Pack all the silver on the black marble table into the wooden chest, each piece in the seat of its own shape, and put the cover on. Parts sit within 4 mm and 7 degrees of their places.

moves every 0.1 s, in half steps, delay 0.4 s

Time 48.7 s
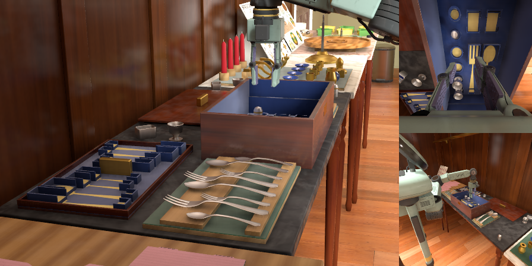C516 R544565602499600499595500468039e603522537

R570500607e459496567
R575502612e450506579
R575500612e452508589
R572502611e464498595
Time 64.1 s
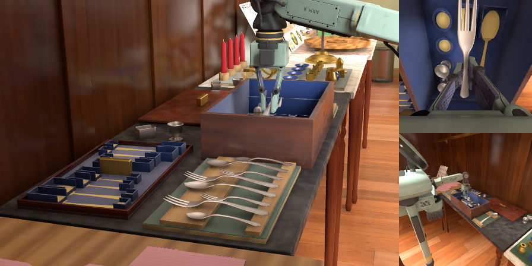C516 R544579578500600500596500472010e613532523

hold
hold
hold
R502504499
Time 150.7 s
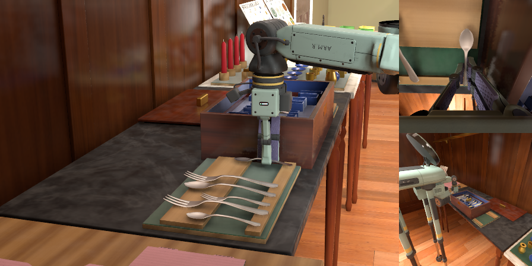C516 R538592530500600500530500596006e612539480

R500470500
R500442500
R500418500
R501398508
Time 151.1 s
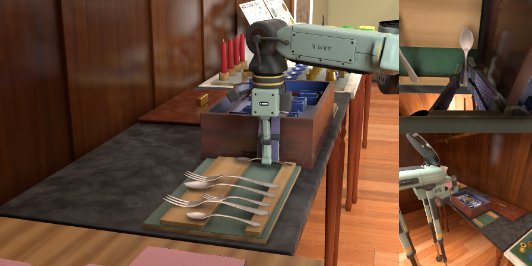C516 R538592530500600500530500596006e612539480

R503392522
R510414556
R515444590
R518472612e445464525
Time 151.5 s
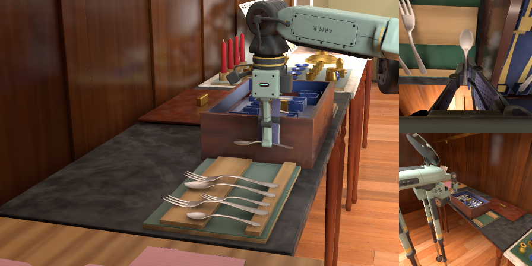C516 R538580530500600500530500596006e612533481

R521494620e425488523
R521510621e413500524
R521522613e408510526
R516544581e434514518
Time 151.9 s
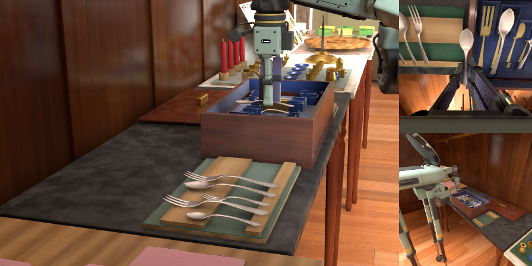C516 R540562542500600500530500596006e607521486

R510562549e461516509
R504550524
R501528508
R500512500
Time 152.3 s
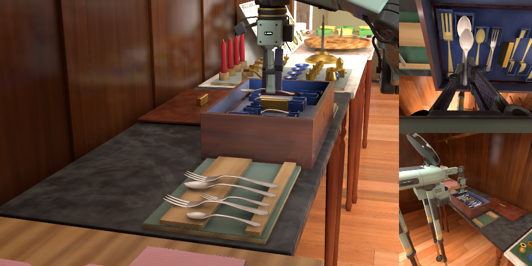C516 R544563567500600499530501596006e590520491

R500506500
hold
hold
hold
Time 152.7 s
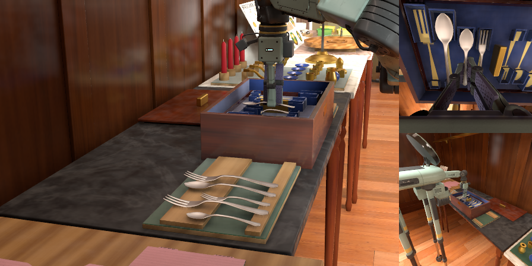C516 R545573574500600500530500596006e584522493

R499506498
R499512498
R500516500
R500516500
R500516500
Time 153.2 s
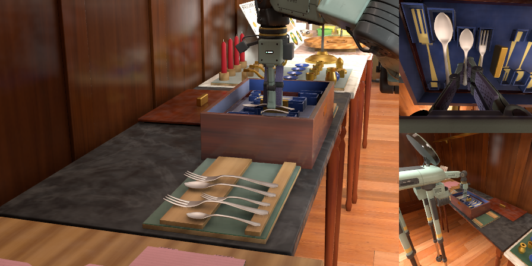C516 R545573574500600500530500596006e584522493

R500516500
hold
hold
hold
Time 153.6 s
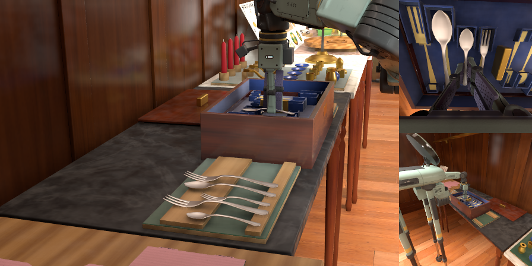C516 R545576573500600500530500596006e584524492

R500500500500500500513
hold
hold
hold
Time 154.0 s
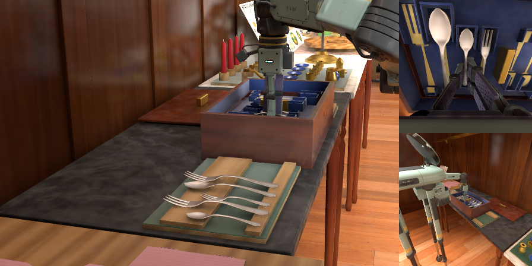C516 R545578573500600500530500596006e584524492

hold
hold
hold
hold
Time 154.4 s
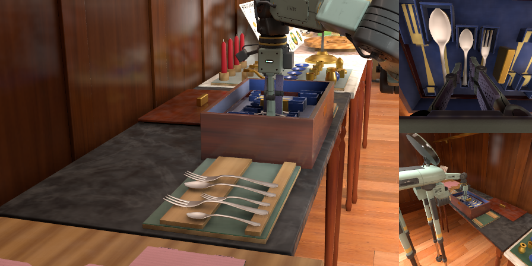C516 R545578573500600500530500596019e584524492

R499470496
R496438489500500500506
R487418466
R476418439
R467440412
R459468394
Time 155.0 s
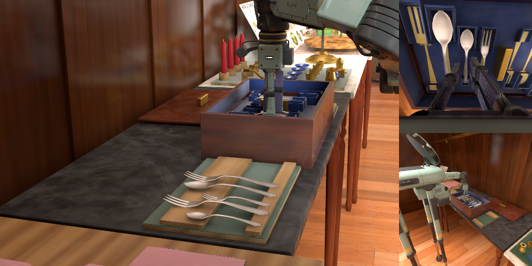C516 R545574573500600500530500596019e584524492

R455490384e550512479
R454498380e550502486
R454500378e538506487
R454504378e534492495
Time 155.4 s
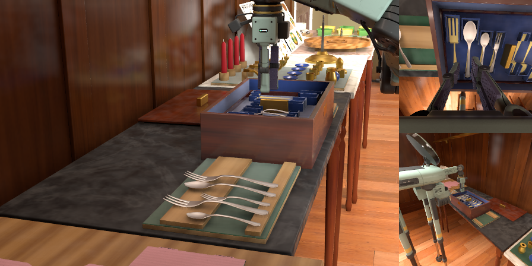C516 R540560561500600501530500596025e591522490

R455516382e526496496
R456530386e512516492
R464560402
R470586421
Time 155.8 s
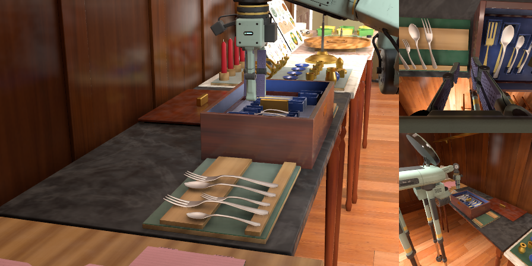C516 R531558536500600501530499596025e601525486

R481594449
R489590474
R497562491
R499530498
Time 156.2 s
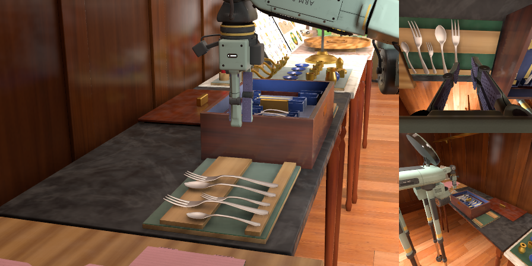C516 R521568510501600501529499596025e604528484

R499510498
R500506500
R500504500
hold
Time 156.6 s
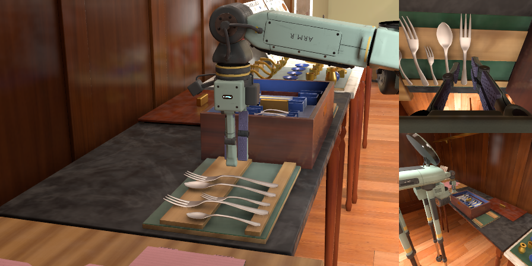C516 R519583505500600501530499596025e604537481

hold
R500518500
R500536500
R499536498
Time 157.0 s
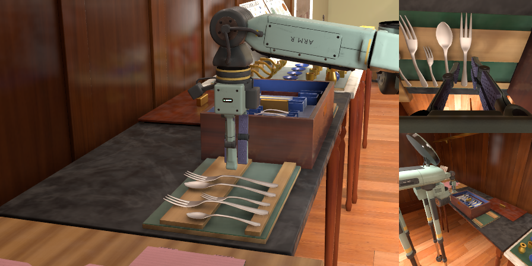C516 R519584505500600500530500596025e605538481

R500524500
R500512500
R500504500
hold
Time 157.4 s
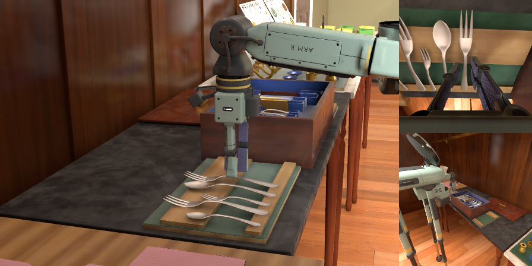C516 R519589505500600500530500596025e605540481

R500500500500500500475
hold
hold
hold
hold
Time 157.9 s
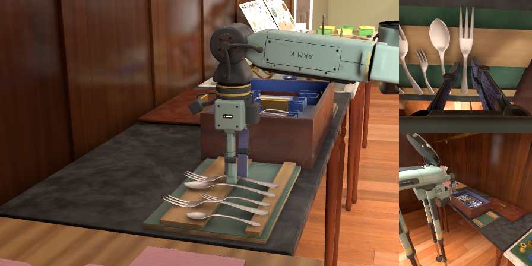C516 R519592505500600500530500596025e605541480

hold
hold
hold
hold
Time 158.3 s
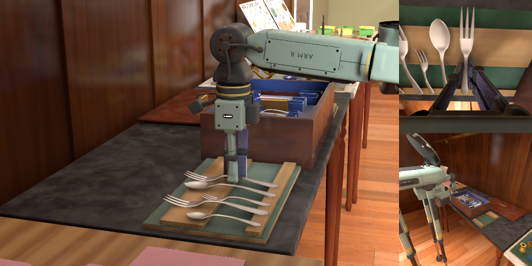C516 R519592505500600500530500596010e605541480

hold
R500486500
R501466502
R503434508
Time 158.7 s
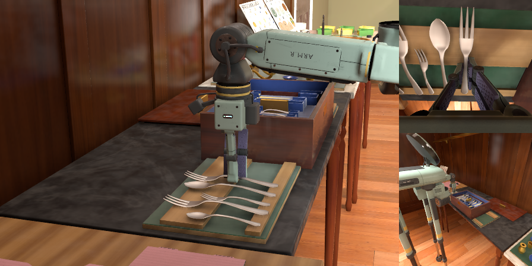C516 R519592505500600500530500596009e605541480

R507408515
R513394534
R521396556
R531410580
